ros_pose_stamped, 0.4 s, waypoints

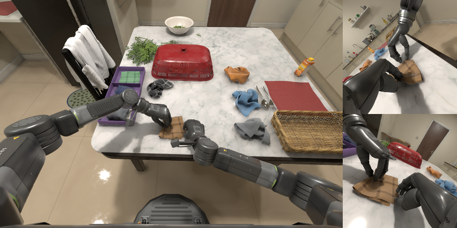R 437 -66 20, 32 23 -92, 95 -11 31, 13, tips 14 32 125, 21 60 126, 4 60 126, -13 61 122, -28 63 110. L 472 30 23, -1 -24 -97, 3 97 -24, 0, tips 16 -38 126, 22 -53 126, 7 -52 127, -13 -48 122, -28 -49 109. Base. Head 0 52. Camera 78 0 641, 60 0 -80, 0 -100 0
right_pose: {position: {x: 0.4375, y: -0.0656, z: 0.0203}, orientation: {x: 0.716, y: 0.668, z: 0.199, w: 0.027}}
right_gripper: {position: 0.0132}
right_thumb: {thumb_x: 0.0144, thumb_y: 0.0322, thumb_z: 0.1245}
right_index: {index_x: 0.0208, index_y: 0.0604, index_z: 0.1256}
right_middle: {middle_x: 0.0039, middle_y: 0.0604, middle_z: 0.1257}
right_ring: {ring_x: -0.0125, ring_y: 0.0613, ring_z: 0.1219}
right_little: {little_x: -0.0280, little_y: 0.0628, little_z: 0.1096}
left_pose: {position: {x: 0.4720, y: 0.0300, z: 0.0229}, orientation: {x: -0.017, y: -0.992, z: 0.121, w: 0.001}}
left_gripper: {position: 0.0000}
left_thumb: {thumb_x: 0.0155, thumb_y: -0.0376, thumb_z: 0.1257}
left_index: {index_x: 0.0218, index_y: -0.0526, index_z: 0.1258}
left_middle: {middle_x: 0.0075, middle_y: -0.0515, middle_z: 0.1273}
left_ring: {ring_x: -0.0127, ring_y: -0.0480, ring_z: 0.1219}
left_little: {little_x: -0.0282, little_y: -0.0488, little_z: 0.1090}
base: {forward: 0.0000, left: 0.0000, turn_left: 0.000}
head: {pan: 0.001, tilt: 0.906}

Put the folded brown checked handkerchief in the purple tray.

right_pose: {position: {x: 0.4382, y: -0.0739, z: 0.0379}, orientation: {x: 0.708, y: 0.679, z: 0.193, w: 0.025}}
right_gripper: {position: 0.0151}
right_thumb: {thumb_x: 0.0146, thumb_y: 0.0310, thumb_z: 0.1250}
right_index: {index_x: 0.0208, index_y: 0.0607, index_z: 0.1255}
right_middle: {middle_x: 0.0039, middle_y: 0.0614, middle_z: 0.1258}
right_ring: {ring_x: -0.0126, ring_y: 0.0618, ring_z: 0.1219}
right_little: {little_x: -0.0279, little_y: 0.0632, little_z: 0.1096}
left_pose: {position: {x: 0.4718, y: 0.0293, z: 0.0229}, orientation: {x: -0.017, y: -0.992, z: 0.121, w: 0.001}}
left_gripper: {position: 0.0001}
left_thumb: {thumb_x: 0.0193, thumb_y: -0.0757, thumb_z: 0.1066}
left_index: {index_x: 0.0192, index_y: -0.0338, index_z: 0.1168}
left_middle: {middle_x: 0.0049, middle_y: -0.0375, middle_z: 0.1198}
left_ring: {ring_x: -0.0123, ring_y: -0.0471, ring_z: 0.1220}
left_little: {little_x: -0.0280, little_y: -0.0487, little_z: 0.1089}
base: {forward: 0.0001, left: 0.0001, turn_left: 0.000}
head: {pan: -0.001, tilt: 0.904}
